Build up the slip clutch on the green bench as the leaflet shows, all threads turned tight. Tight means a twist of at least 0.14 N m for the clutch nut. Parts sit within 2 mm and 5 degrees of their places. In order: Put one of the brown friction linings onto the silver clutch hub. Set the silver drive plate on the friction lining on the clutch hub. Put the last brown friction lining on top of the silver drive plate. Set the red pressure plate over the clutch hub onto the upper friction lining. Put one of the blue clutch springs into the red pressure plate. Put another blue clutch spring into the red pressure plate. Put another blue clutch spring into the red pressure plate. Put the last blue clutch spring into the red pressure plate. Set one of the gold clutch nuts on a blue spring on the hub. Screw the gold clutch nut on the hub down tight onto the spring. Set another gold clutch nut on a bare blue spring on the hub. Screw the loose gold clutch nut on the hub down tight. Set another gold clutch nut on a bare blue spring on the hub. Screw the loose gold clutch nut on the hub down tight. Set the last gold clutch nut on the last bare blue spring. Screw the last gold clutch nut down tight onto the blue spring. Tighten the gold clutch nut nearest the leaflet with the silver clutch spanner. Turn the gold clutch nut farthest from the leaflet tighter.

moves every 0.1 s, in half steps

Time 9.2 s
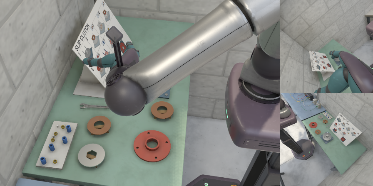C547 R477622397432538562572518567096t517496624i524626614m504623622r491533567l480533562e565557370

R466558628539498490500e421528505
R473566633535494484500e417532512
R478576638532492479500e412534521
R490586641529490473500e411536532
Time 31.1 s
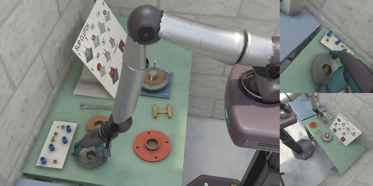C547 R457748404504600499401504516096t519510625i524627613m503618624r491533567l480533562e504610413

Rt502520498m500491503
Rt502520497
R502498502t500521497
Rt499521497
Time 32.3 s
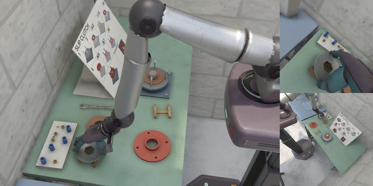C547 R458743407501600500402501517092t522519625i524627613m502625621r491533567l480533562e506605416

R568440590505520544500
R572442599504520546500e523500599
R575446601506520546500e522512591
R575450602505520542500
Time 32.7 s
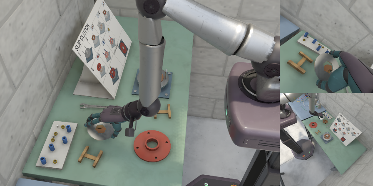C547 R469733423476597505407475528092t522519625i524627613m502625621r491533567l480533562e510603432

R575458602504520530500
R574462605506522517500
R570466608506522507500
R571470610504524501500
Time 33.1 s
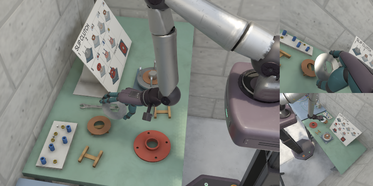C547 R481726441464593512415463538092t521519625i524627613m502625621r491533567l480533562e514603444

R571474612504524499500
R573476609503524497500
R573478609503524497500
R573480611503524493500
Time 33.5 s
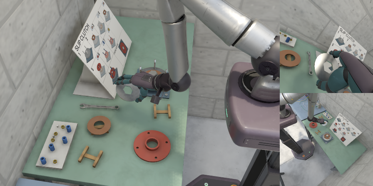C547 R492723458467593517420463548092t521519625i524627613m502625621r491533567l480533562e521599452

R569486612493522485500
R568492614482522475500
R568496614475522469500
R567500612472522465500
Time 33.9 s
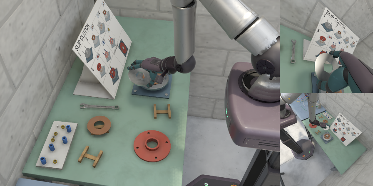C547 R505721480481597514425477562092t521519625i524627613m502625621r491533567l480533562e531590458

R561502602470520466500
R550502588472520467500
R539506565481514478500
R530510545491508488500
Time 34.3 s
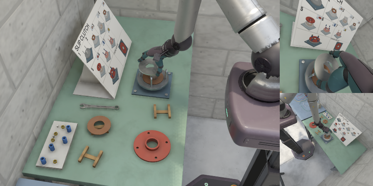C547 R514722494499600500430499571092t522519625i524627613m501625621r491533567l480533562e541584463

R520510524
hold
hold
hold
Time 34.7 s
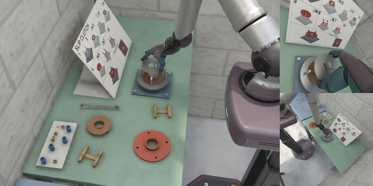C547 R517724499503600497431504572092t521519625i524627613m501625621r491533567l480533562e543585465

hold
hold
hold
hold
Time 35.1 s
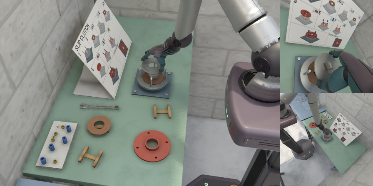C547 R517724499503600498431504572092t521519625i524627613m501626621r491533567l480533562e543585465

R501498496
hold
hold
hold
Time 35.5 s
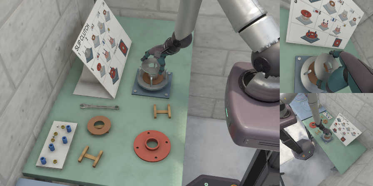C547 R517724498503600498431504572092t521519625i524627613m502625621r491533567l480533562e543585465

hold
hold
hold
R506506499498494500500
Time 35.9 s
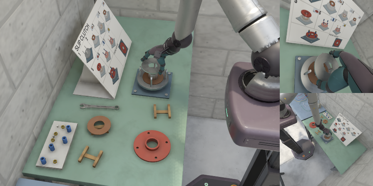C547 R517724498503600498431504572092t521519625i524627613m502625621r491533567l480533562e543585465

R508514500496490499500
R509522502496490499500
R504526501
R502528500
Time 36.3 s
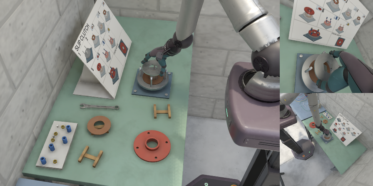C547 R518728499504600495428506569092t522519625i524627613m501625621r491533567l480533562e545588469

R502526498
R502522498
R502516498
R502512498
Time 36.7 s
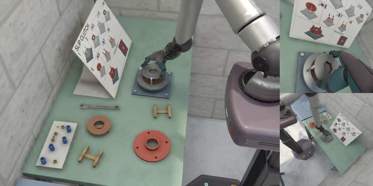C547 R518732498504600495428506569092t521519625i524627613m501626621r491533567l480533562e544592471

R502508500
R502506500
R502506498
R502506498
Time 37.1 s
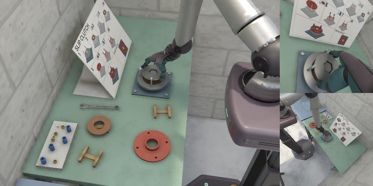C547 R518734499503600495428506569092t521519625i524627613m501626621r491533567l480533562e543594471

R502504498
R502504498
R502504498
R502508498
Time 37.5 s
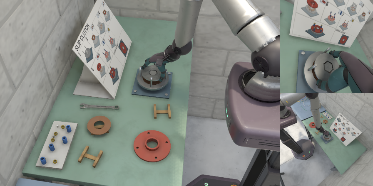C547 R518735498503600495427506569092t521519625i524627613m502626621r491533567l480533562e543595472

R502510498
R502512498
R502512498
R502510498
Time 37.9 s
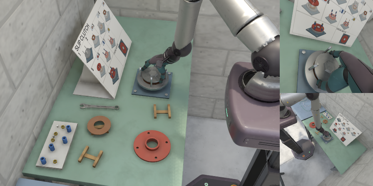C547 R518738498503600495428506569092t521519625i524627613m501626621r491533567l480533562e542598472

R502508498
hold
R502502500
hold
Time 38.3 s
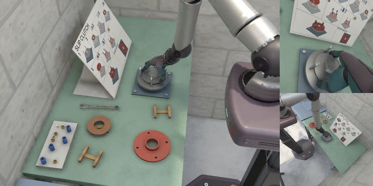C547 R518739498503600495428506569092t521520625i524627613m501626621r491533567l480533562e541599473

hold
hold
R502496498
Rt496485500m500508496
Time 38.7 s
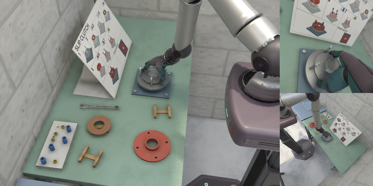C547 R518739498503600495428506569092t522520625i524627613m501626621r491533567l480533562e541599473

Rt495482499
Rt495479499m500508495
R502500498t497482498m501507496
Rt498491500i500501500m502503499
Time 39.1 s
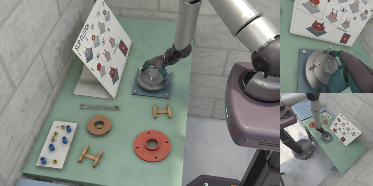C547 R518739498503600496428505569096t516499624i524627613m502635616r491533567l480533562e541599473

Rm502500500
Rt500501500
Rt500502500i500502499m501499501
hold
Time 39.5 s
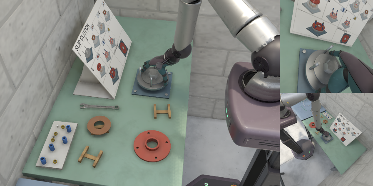C547 R518739498503600496427505569096t515496624i524627613m504635616r491533567l480533562e541599473

Ri500501499
Ri500499500
Ri500499501
hold
hold
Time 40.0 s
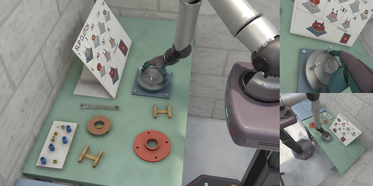C547 R518739498503600496428506569096t516496624i524627613m504635617r491533567l480533562e541599473

R502470500
R499440496
R491406486503500503500i500501499
R476396466508498510500
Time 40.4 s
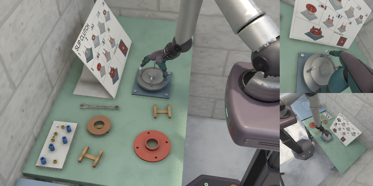C547 R517731498503600496428505569096t515496624i524627613m504635617r491533567l480533562e543592470

R451418435524492527500
R429454409537486541500i500503498e437512452
R413488392543484546500
R406508385540484543500
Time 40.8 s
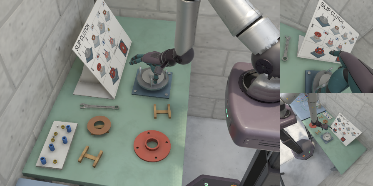C547 R503721483480597515425475561096t515496624i524628612m504635617r491533567l480533562e535589461

R401518384523484532500i500501500
R399526383508482519500
R396528385498480511500i500498501
R394532386495480503500i500499501
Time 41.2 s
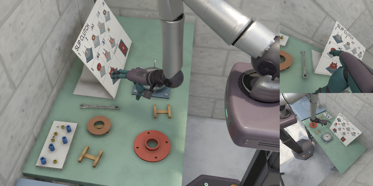C547 R487724466468593519423463552096t515496624i524627612m504635617r491533567l480533562e522600454

R392536390488482484500
R391538393482484463500
R397536401478484447500
R407534410478484443500i500501500
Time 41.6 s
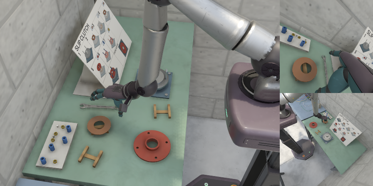C547 R469732448482598508414481547096t515496624i524627613m504635617r491533567l480533562e515600441

R427534428481488457500
R447536444486492472500i500501499
R472528467i500502499
hold
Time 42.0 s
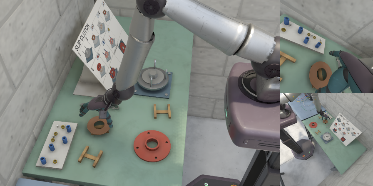C547 R459738437503600498409503542096t515496624i524627613m504635617r491533567l480533562e510601428

hold
R502500502500500500500i500499500
Ri500499501
hold
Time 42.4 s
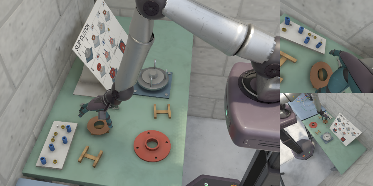C547 R459738437503600498409503542096t515496624i524627613m504635617r491533567l480533562e509601428

R505502505500494500500
R510510508502484500500
R513522512502478500500i500501499
R513534512500478500500
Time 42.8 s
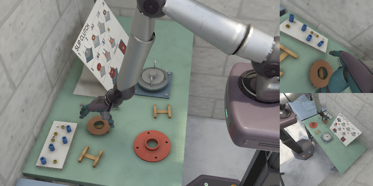C547 R460741438504600500406504534096t515496624i524626613m504635617r491533567l480533562e510603432

R508540510500484500500i500502499
R507542505
R504532501500496500500
Ri500499501
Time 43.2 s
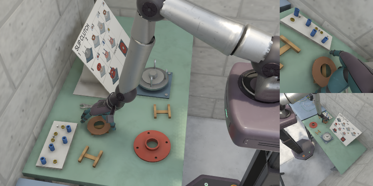C547 R460747439504600500404504529096t515496624i524628612m504635617r491533567l480533562e510609438

R502506502
hold
Ri500501500
hold
Ri500502499
hold
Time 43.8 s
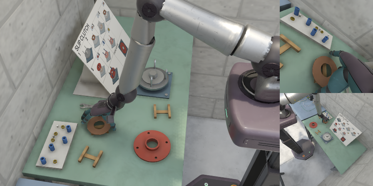C547 R461748439504600500404504529096t515496624i524627613m504635617r491533567l480533562e510610438

hold
Ri500499501
hold
hold
Rt502515501i500500499m500494503
